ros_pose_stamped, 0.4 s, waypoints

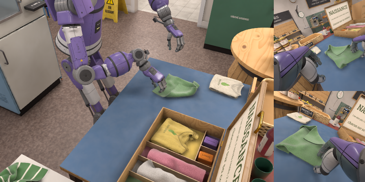R 435 -31 819, 12 13 -98, 98 -19 9, 32, tips 15 23 124, 21 71 125, 4 70 125, -13 71 122. L 420 211 926, 10 -28 -96, -95 27 -18, 35, tips 15 -22 124, 21 -72 125, 4 -72 125, -12 -73 121. Base. Camera 787 -1004 1699, -33 67 -66, 89 45 0
right_pose: {position: {x: 0.4349, y: -0.0308, z: 0.8191}, orientation: {x: -0.767, y: -0.636, z: -0.089, w: 0.014}}
right_gripper: {position: 0.0321}
right_thumb: {thumb_x: 0.0149, thumb_y: 0.0235, thumb_z: 0.1239}
right_index: {index_x: 0.0208, index_y: 0.0707, index_z: 0.1254}
right_middle: {middle_x: 0.0040, middle_y: 0.0704, middle_z: 0.1253}
right_ring: {ring_x: -0.0127, ring_y: 0.0710, ring_z: 0.1215}
left_pose: {position: {x: 0.4199, y: 0.2107, z: 0.9262}, orientation: {x: 0.588, y: -0.795, z: 0.143, w: 0.043}}
left_gripper: {position: 0.0346}
left_thumb: {thumb_x: 0.0146, thumb_y: -0.0223, thumb_z: 0.1244}
left_index: {index_x: 0.0209, index_y: -0.0716, index_z: 0.1252}
left_middle: {middle_x: 0.0041, middle_y: -0.0721, middle_z: 0.1251}
left_ring: {ring_x: -0.0124, ring_y: -0.0727, ring_z: 0.1215}
base: {forward: 0.0000, left: 0.0000, turn_left: 0.000}

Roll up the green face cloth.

right_pose: {position: {x: 0.4349, y: -0.0308, z: 0.8151}, orientation: {x: -0.766, y: -0.636, z: -0.089, w: 0.014}}
right_gripper: {position: 0.0144}
right_thumb: {thumb_x: 0.0160, thumb_y: 0.0374, thumb_z: 0.1209}
right_index: {index_x: 0.0208, index_y: 0.0620, index_z: 0.1235}
right_middle: {middle_x: 0.0040, middle_y: 0.0655, middle_z: 0.1242}
right_ring: {ring_x: -0.0127, ring_y: 0.0634, ring_z: 0.1215}
left_pose: {position: {x: 0.4200, y: 0.2107, z: 0.9253}, orientation: {x: 0.588, y: -0.795, z: 0.143, w: 0.043}}
left_gripper: {position: 0.0348}
left_thumb: {thumb_x: 0.0147, thumb_y: -0.0221, thumb_z: 0.1244}
left_index: {index_x: 0.0209, index_y: -0.0717, index_z: 0.1252}
left_middle: {middle_x: 0.0041, middle_y: -0.0721, middle_z: 0.1250}
left_ring: {ring_x: -0.0124, ring_y: -0.0722, ring_z: 0.1214}
base: {forward: 0.0002, left: 0.0000, turn_left: 0.000}
